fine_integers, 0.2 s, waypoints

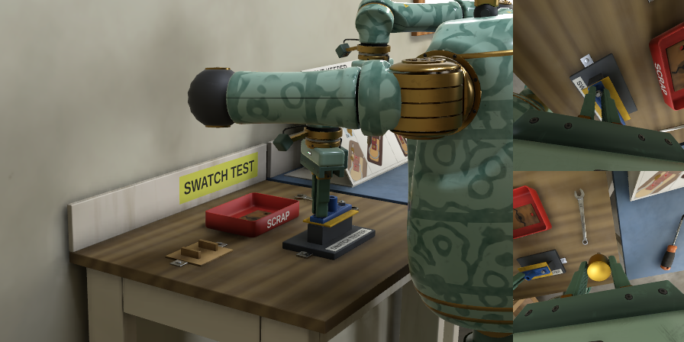R 406 -288 1061, 0 1 -100, 0 -100 -1, 37. L 351 17 938, 1 0 -100, 75 -66 1, 12. Base. Camera -387 1345 1387, 54 -81 -24, -83 -56 1
40624,-28766,106066,-31342,-2,-75,3716,35106,1708,93800,28593,12935,125,1191,0,0,0

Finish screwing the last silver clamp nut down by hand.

40552,-28694,106222,-31352,-3,-88,3200,35000,1837,93767,30867,6050,119,0,-5,7,3
